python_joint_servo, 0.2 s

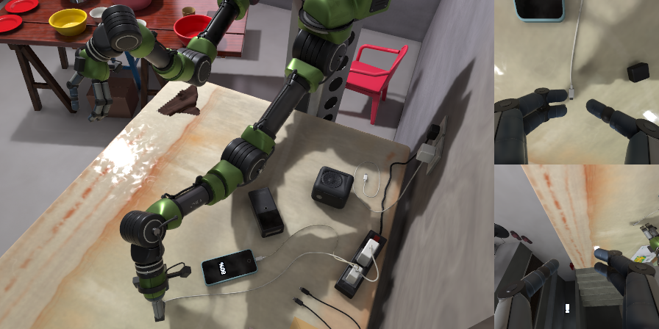R joints -34 67 77 -46 -108 -102, 717 106 1127, 48 25 -84, -48 87 -2, 52, tips 0 -35 145, 12 34 146, -12 34 147. L joints 21 55 56 -31 -82 -133, 727 528 843, 1 1 -100, 31 95 2, 24, tips 0 21 130, 12 -20 130, -12 -20 130. Torso joints 428. Base. Camera 693 884 1752, -31 -54 -78, -87 49 1
right.servo_j([-0.593, 1.172, 1.346, -0.806, -1.878, -1.787])
right.gripper.move(0.052)
right.move_thumb(0.000, -0.035, 0.145)
right.move_index(0.012, 0.034, 0.146)
right.move_middle(-0.012, 0.034, 0.147)
left.servo_j([0.364, 0.952, 0.977, -0.534, -1.439, -2.314])
left.gripper.move(0.024)
left.move_thumb(0.000, 0.021, 0.130)
left.move_index(0.012, -0.020, 0.130)
left.move_middle(-0.012, -0.020, 0.130)
torso.move(0.428)
base.move(0.000, 0.000, 0.000)

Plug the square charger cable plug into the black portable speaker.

right.servo_j([-0.593, 1.172, 1.347, -0.805, -1.879, -1.787])
right.move_thumb(0.000, -0.035, 0.146)
right.move_middle(-0.012, 0.034, 0.146)
left.servo_j([0.352, 0.952, 0.922, -0.526, -1.406, -2.295])
left.move_index(0.012, -0.020, 0.131)
left.move_middle(-0.012, -0.020, 0.131)
